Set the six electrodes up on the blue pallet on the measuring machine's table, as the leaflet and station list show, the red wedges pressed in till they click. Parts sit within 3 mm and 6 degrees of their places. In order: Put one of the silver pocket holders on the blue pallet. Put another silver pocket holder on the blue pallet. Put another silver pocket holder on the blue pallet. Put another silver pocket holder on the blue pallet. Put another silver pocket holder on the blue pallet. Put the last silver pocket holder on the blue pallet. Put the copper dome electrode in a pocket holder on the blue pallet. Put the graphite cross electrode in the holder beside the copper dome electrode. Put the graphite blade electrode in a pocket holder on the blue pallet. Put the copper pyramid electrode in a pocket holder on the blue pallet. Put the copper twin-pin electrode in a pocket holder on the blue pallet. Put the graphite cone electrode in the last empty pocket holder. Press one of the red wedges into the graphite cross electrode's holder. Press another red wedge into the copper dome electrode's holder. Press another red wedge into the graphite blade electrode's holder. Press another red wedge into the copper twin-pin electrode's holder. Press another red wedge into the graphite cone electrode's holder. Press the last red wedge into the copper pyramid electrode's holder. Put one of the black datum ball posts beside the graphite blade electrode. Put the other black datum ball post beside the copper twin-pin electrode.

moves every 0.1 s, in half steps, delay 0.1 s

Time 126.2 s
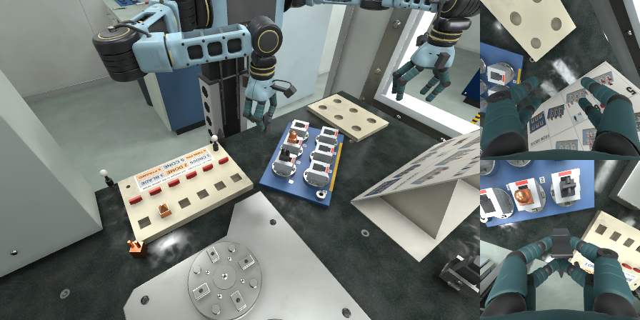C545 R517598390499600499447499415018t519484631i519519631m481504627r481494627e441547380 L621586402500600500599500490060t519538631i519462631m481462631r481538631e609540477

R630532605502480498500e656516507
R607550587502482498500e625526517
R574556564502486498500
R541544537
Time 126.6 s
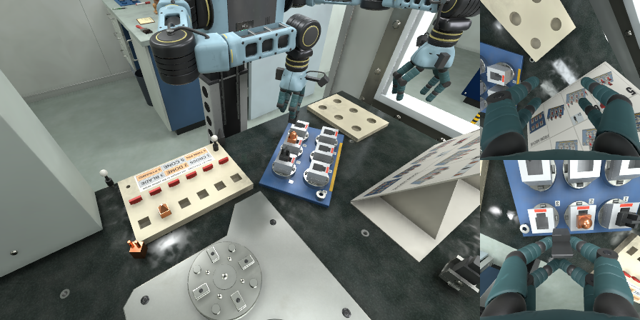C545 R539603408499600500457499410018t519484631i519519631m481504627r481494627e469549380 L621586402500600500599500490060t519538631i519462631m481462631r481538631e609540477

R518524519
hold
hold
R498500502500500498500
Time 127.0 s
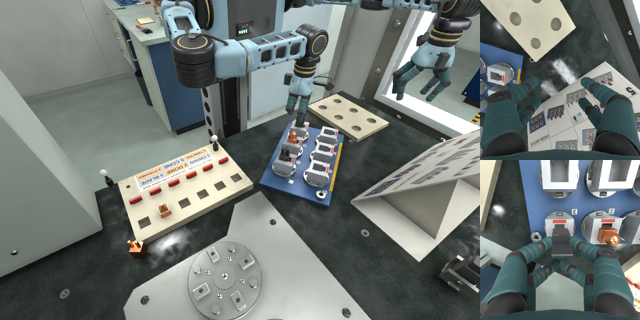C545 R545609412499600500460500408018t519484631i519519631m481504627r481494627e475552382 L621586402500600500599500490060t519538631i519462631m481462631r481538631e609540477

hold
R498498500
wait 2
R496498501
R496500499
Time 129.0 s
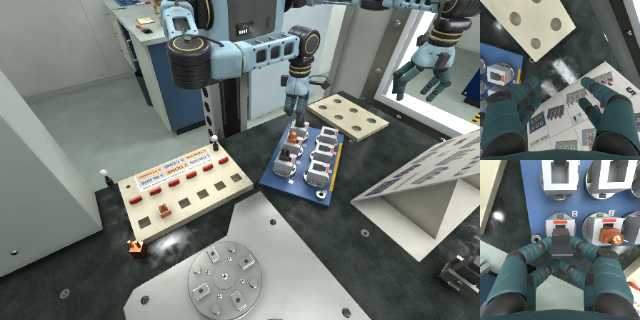C545 R544610413508600495459499409018t519484631i519519631m481504627r481494627e473553381 L621586402500600500599500490060t519538631i519462631m481462631r481538631e609540477

R487508506496500489500
R491504506502500502500
R498502502506500513500
R504502499510500521500
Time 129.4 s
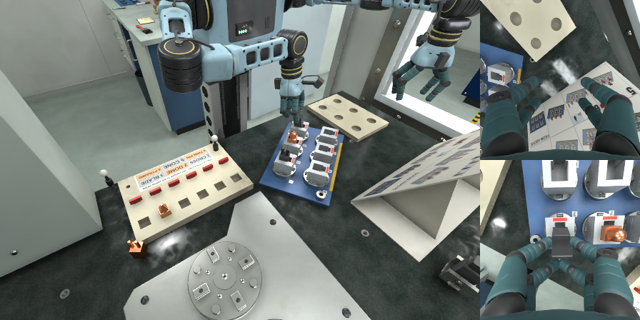C545 R543611414514599493459500409018t519484631i519519631m481504627r481494627e468554380 L621586402500600500599500490060t519538631i519462631m481462631r481538631e609540477

R510502496510500523500
R510502496508500521500
R506500499504500513500
hold
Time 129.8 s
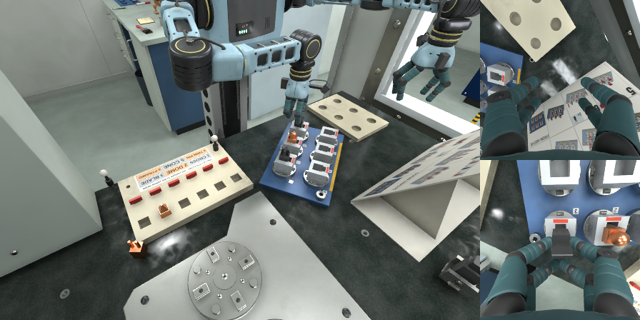C545 R544612413501600499459499409018t519484631i519519631m481504627r481494627e473554382 L621586402500600500599500490060t519538631i519462631m481462631r481538631e609540477

hold
hold
R498506500
R498514500
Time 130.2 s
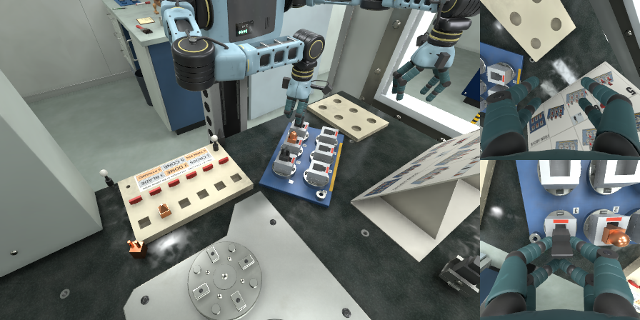C545 R544612413500600499459499409018t519484631i519519631m481504627r481494627e475554382 L621586402500600500599500490060t519538631i519462631m481462631r481538631e609540477

R498518500
R498518500t500516494i500473488m500485492r500515492
Rt500506499i500490497m500495498r500505498
Rt500499500i500501500m500501500r500499500
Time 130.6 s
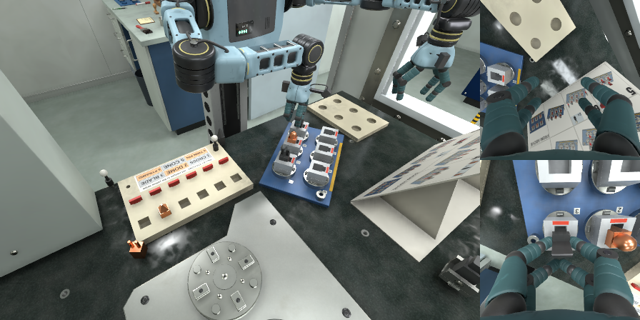C545 R544615413500600499459499409019t519484631i519519631m481504627r481494627e475555382 L621586402500600500599500490060t519538631i519462631m481462631r481538631e609540477

R498500502t500497500i500503500m500503500r500497500
Rt500495499i500505500m500505500r500495500
Rt500491499i500509499m500515502r500487502
Rt500493500i500507500m500516503r500486503
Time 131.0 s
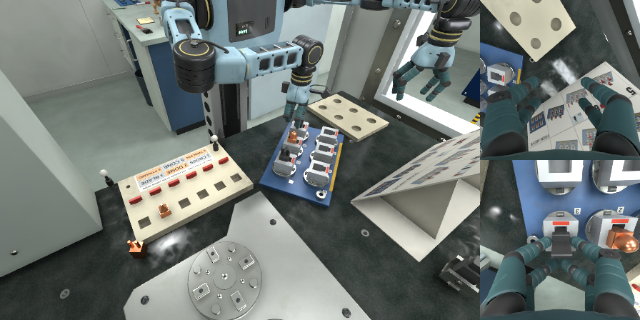C545 R544616413500600499459499409027t519480631i519523632m481508628r481490628e475555382 L621586402500600500599500490060t519538631i519462631m481462631r481538631e609540477

Rt500496500i500502499m500514502r500488502
Ri500498500m500508502
Rm500505501r500496501
hold
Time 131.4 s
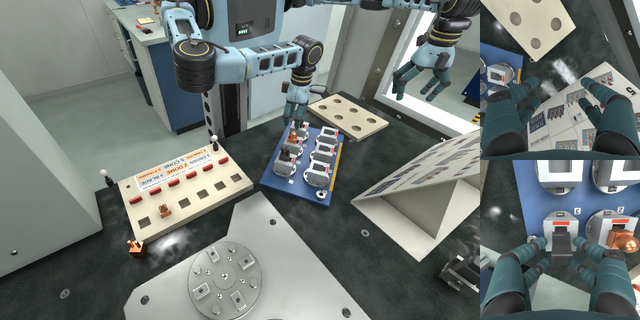C545 R544616413500600499459499409036t519474631i519526631m481524631r481476630e475555382 L621586402500600500599500490060t519538631i519462631m481462631r481538631e609540477

hold
R498462500r500499500
R498426500
R493404497
R484408491500502502500
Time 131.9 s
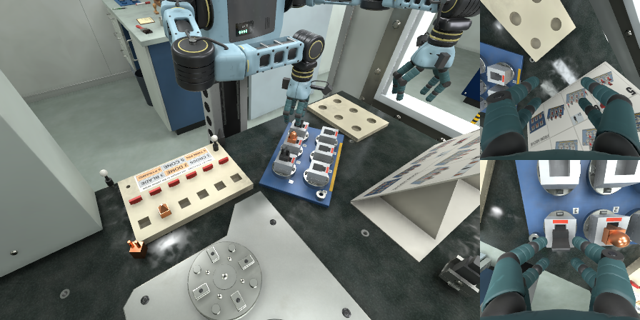C545 R544610413500600499459499409035t519474631i519526631m481525631r481475631e475553382 L621586402500600500599500490060t519538631i519462631m481462631r481538631e609540477

R456438469500508502500
R425468442500512500500
R394490419502518500500
R376498404502520500500
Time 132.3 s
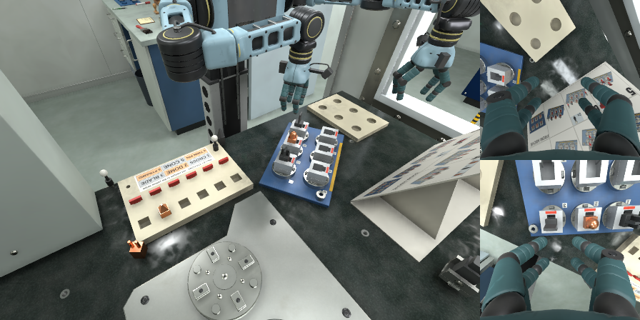C545 R538598408500600499456499410035t519474631i519526631m481525631r481475631e467548380 L622586402500600500599500490060t519538631i519462631m481462631r481538631e609540477

R367500399500522502500
R364500398500524502500
R366500397500524502500
R366500397500524502500
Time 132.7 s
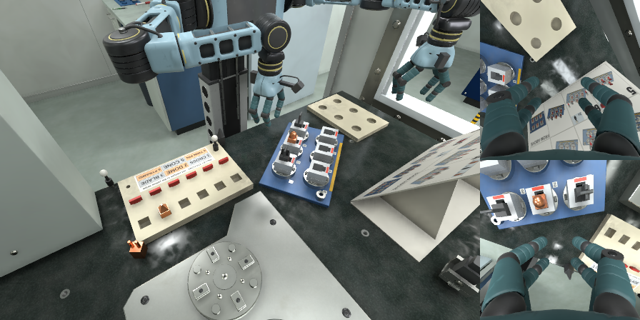C545 R516598391501600500444500417035t519474631i519526631m481525631r481475631e440547380 L621586402500600500599500490060t519538631i519462631m481462631r481538631e609540477

R366500397498522502500
R364502398498522502500
R366510397498524502500
R366522397498524502500
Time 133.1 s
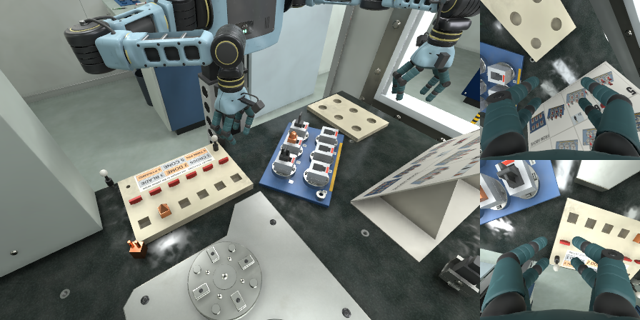C545 R493598372501600500433501425035t519474631i519526631m481525631r481475631e418546390 L621586402500600500599500490060t519538631i519462631m481462631r481538631e609540477

R366542397498524502500
R366560395498522502500
R366570397498522502500
R371568403498522502500
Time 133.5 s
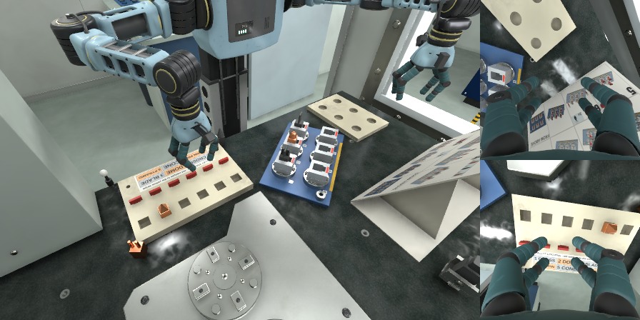C545 R470604354501600501423501436035t519474631i519526631m481525631r481475631e407545398 L621586402500600500599500490060t519538631i519462631m481462631r481538631e609540477

R393554421498518502500
R421538445496514501500
R456520469
hold
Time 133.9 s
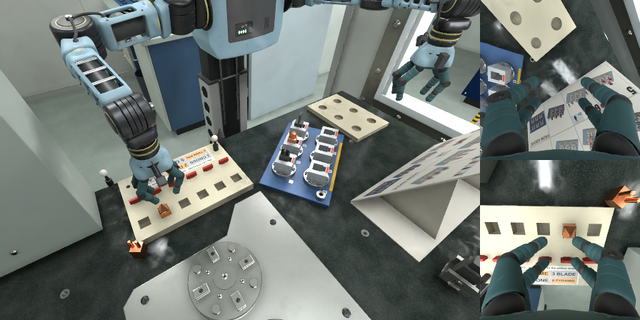C545 R451615339501600501417501445035t519474631i519526631m481525631r481475631e406546400 L621586402501600500599499490060t519538631i519462631m481462631r481538631e609540477

hold
hold
R498498502
hold
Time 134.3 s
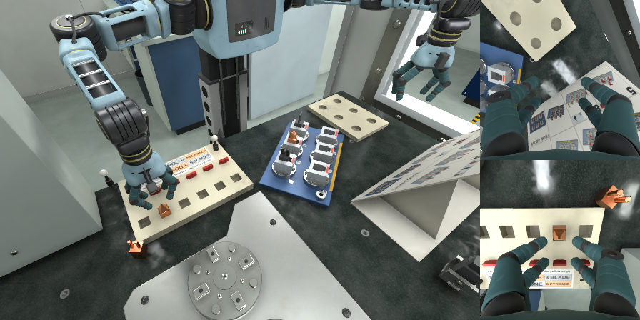C545 R448616337500600500416500446035t519474631i519526631m481525631r481475631e406546400 L621586402500600500599500490060t519538631i519462631m481462631r481538631e609540477

hold
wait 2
R503498504
R503498506
hold
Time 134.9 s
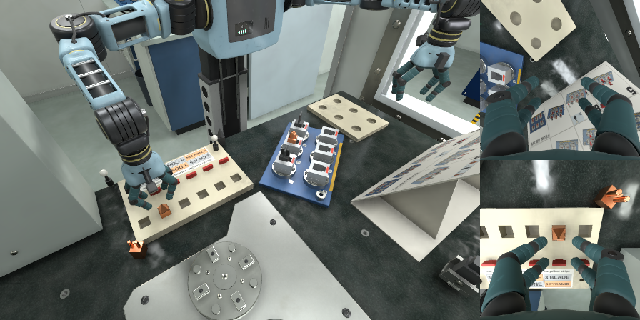C545 R448616337500600500416500446035t519474631i519526631m481525631r481475631e406546400 L621586402500600500599500490060t519538631i519462631m481462631r481538631e609540477

hold
hold
R501510504
R501522504
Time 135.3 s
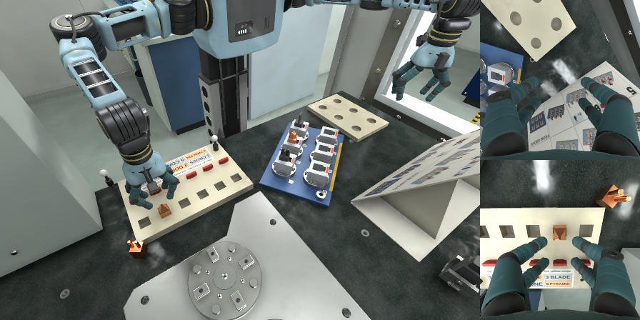C545 R448616337500600500416500446035t519474631i519526631m481525631r481475631e405546400 L621586402500600500599500490060t519538631i519462631m481462631r481538631e609540477

R501534504
R501540504
R501538504
R501532504
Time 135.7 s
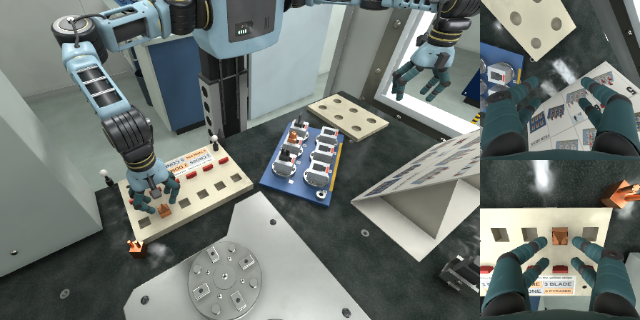C545 R448622337500600500416500446035t519474631i519526631m481525631r481475631e406547399 L621586402500600500599500490060t519538631i519462631m481462631r481538631e609540477

R501518504
hold
R500500502
Rt500506500i500494500m500494500r500505500
Rt500512500i500488500m500488500r500512500
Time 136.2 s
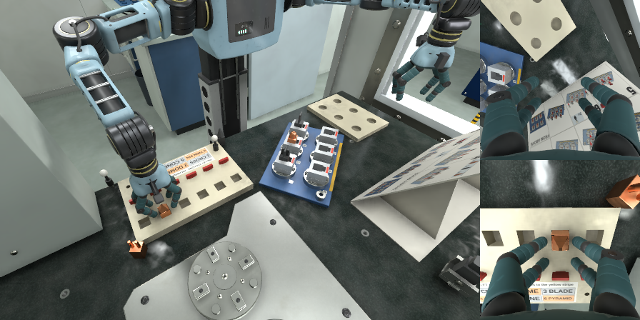C545 R448626338500600500416500446035t519474631i519526631m481525631r481475631e407548399 L621586402500600500599500490060t519538631i519462631m481462631r481538631e609540477

Rt500512500i500488500m500488500
Rt500502499i500496499m500496499r500503499
Rt500508496i500485494m500488495r500511495
Rt500516492i500473486m500479488r500521489
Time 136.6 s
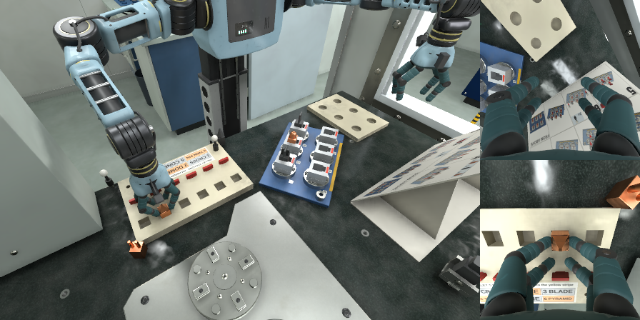C545 R448626338500600500416500446021t519482632i519519632m481515631r481484631e407548399 L621586402500600500599500490060t519538631i519462631m481462631r481538631e609540477

Rt500520491i500469483m500475486r500526486
Rm500483490r500518490
Rt500521491i500468483m500483491r500517491
hold
hold
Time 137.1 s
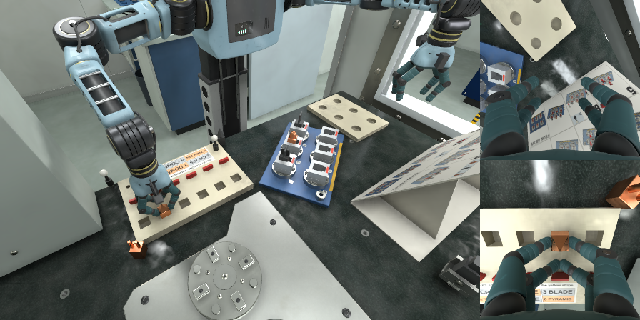C545 R448626337500600500416500446018t519483630i519517631m481505626r481494626e407548399 L621586402500600500599500490060t519538631i519462631m481462631r481538631e609540477

R501484504
R501470504
R501444504
R503422504500498502500
R519402513500496502500
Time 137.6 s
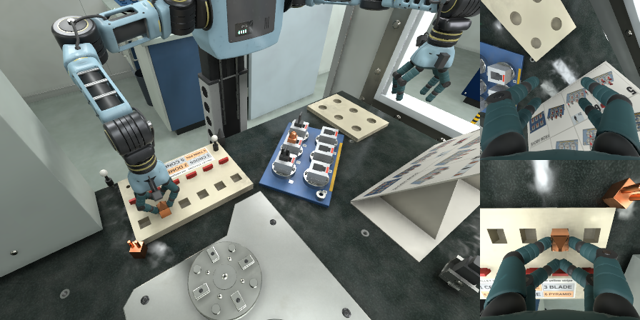C545 R448622337500600499416500446018t519483630i519517631m481505627r481494627e406547400 L621586402500600500599500490060t519538631i519462631m481462631r481538631e609540477

R541396523500494500500
R581404547500490500500
R617420567500484500500
R644444580502480500500
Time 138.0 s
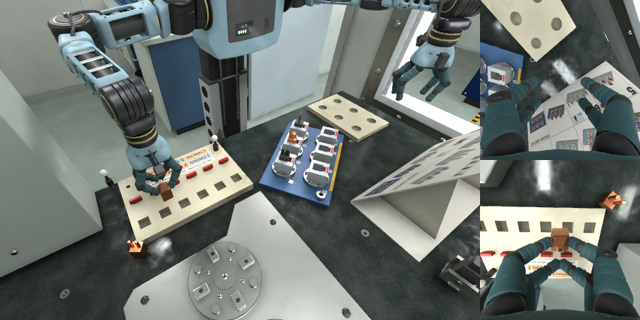C545 R457603342500600499418499442018t519483630i519517631m481505627r481494627e406545399 L621586402500600500599500490060t519538631i519462631m481462631r481538631e609540477

R653468587502478500500
R656486589502478500500
R656494589502478500500e589514438
R656498591502478500500
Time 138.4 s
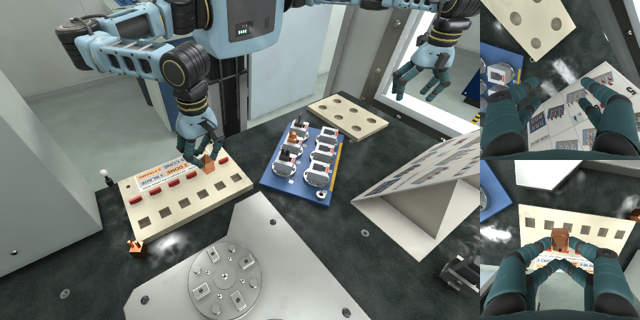C545 R480598355499600499426499433018t519483630i519517631m481505627r481494627e414547393 L621586402500600500599500490060t519538631i519462631m481462631r481538631e609540477

R658496590500478498500
R658498590500478498500
R658498590502478498500
R656498591502478498500
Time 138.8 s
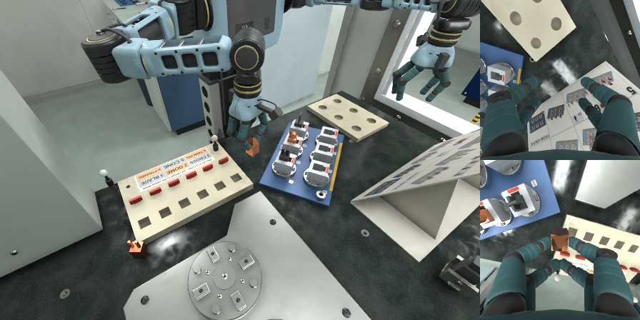C545 R508598370499600500435499424018t519483630i519517631m481505627r481494627e433550382 L621586402500600500599499490060t519538631i519462631m481462631r481538631e609541477

R656496591502478498500
R656498591500478498500
R656500591500478498500
R654516589499478496500
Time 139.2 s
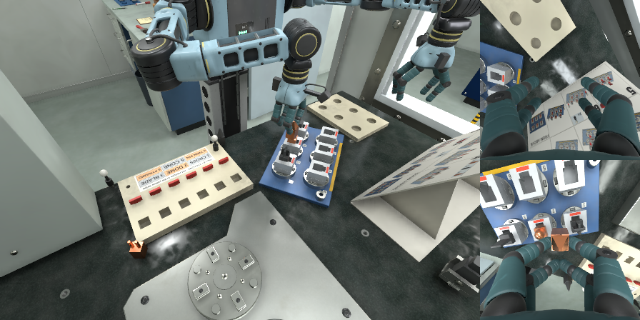C545 R536598385499600501446500416018t519483630i519517631m481505627r481494627e460552379 L621586402500600500599500490060t519538631i519462631m481462631r481538631e609541477

R647532586499478496500
R620550570499482496500
R586556552499486496500
R546542531
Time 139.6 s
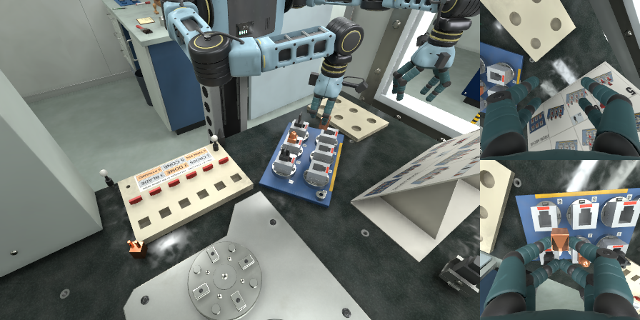C545 R561603399498600501457500410018t519483630i519517631m481505627r481494627e487553386 L621586402500600500599500490060t519538631i519462631m481462631r481538631e609541477

R519522513
R503506504
hold
hold
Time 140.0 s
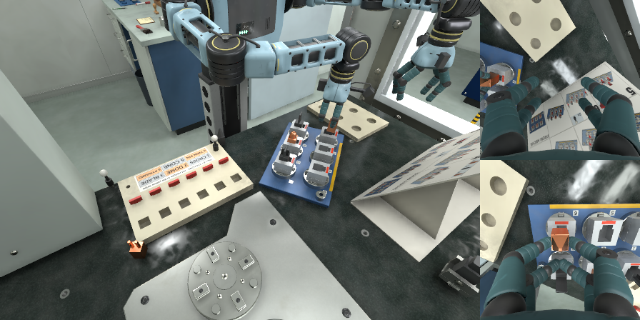C545 R568609403499600500460500408018t519483630i519517631m481505627r481494627e492555390 L621586402500600500599500490060t519538631i519462631m481462631r481538631e609541477

hold
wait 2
R494498499
hold
hold
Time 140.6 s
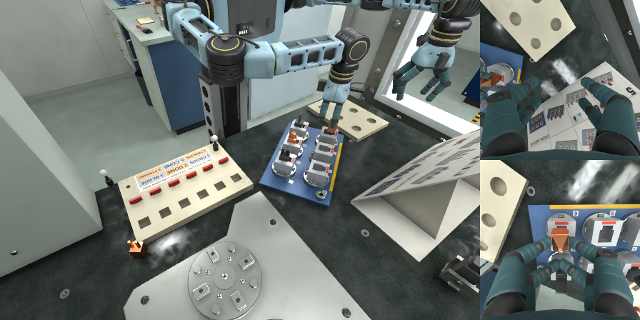C545 R568609403500600500460500408018t519483630i519517631m481505627r481494627e492555390 L621586402500600500599500490060t519538631i519462631m481462631r481538631e609541477

hold
hold
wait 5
R490502504494500487500
R485508505488500478500
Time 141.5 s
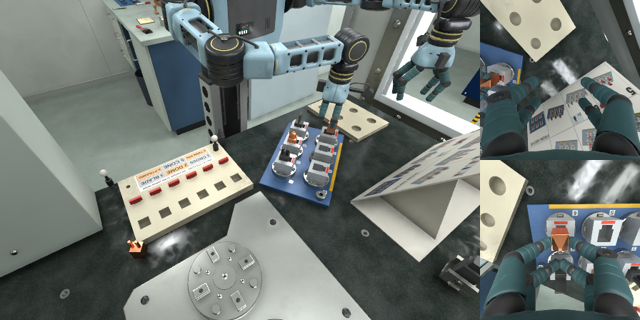C545 R567609403500600500460500408018t519483630i519517631m481505627r481494627e492555390 L621586402500600500599500490060t519538631i519462631m481462631r481538631e609541477

R481514505487500472500
R481514505490500477500
R483508507496500489500
R489502506500500502500
